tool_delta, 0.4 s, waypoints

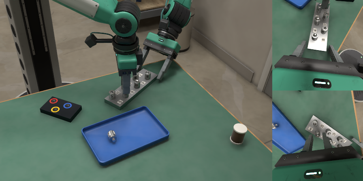R -18 537 697, 0 100 0, -14 0 99, 31. L 58 576 823, -42 71 -57, -81 -1 59, 75. Camera 594, 2 62 78, 100 -2 0

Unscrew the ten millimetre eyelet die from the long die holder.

R500500500 L500499500499500500475
